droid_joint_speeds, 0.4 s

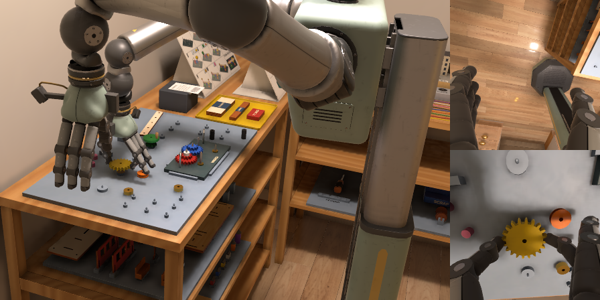R joints 89 18 -112 73 -68 6 -26, 593 -123 52, -1 0 -100, -99 13 1, 56, tips 0 -39 145, 23 85 143, 0 35 146, -23 89 140. L joints 151 59 -142 114 -83 26 -137, 447 393 326, 0 0 -100, 0 -100 0, 126, tips 0 76 145, 23 -74 147, 0 -74 147, -23 -74 147. Torso joints 791. Base. Camera 48 1259 806, 16 -89 -43, -98 -21 6

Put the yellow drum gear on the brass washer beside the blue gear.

[0.18, 0.05, 0.00, 0.15, -0.08, 0.10, 0.09, 0.67, 0.000, 0.000, 0.000, 0.000, 0.000, 0.000, 0.000, 0.000, 0.000, 0.000, -0.005, 0.001, 0.01, 0.00, 0.00, 0.00, -0.01, 0.01, 0.00, 0.00, 0.000, 0.000, 0.000, 0.000, 0.000, 0.000, 0.000, 0.000, 0.000, 0.000, 0.000, 0.000, -0.005, 0.000, 0.000, 0.000]
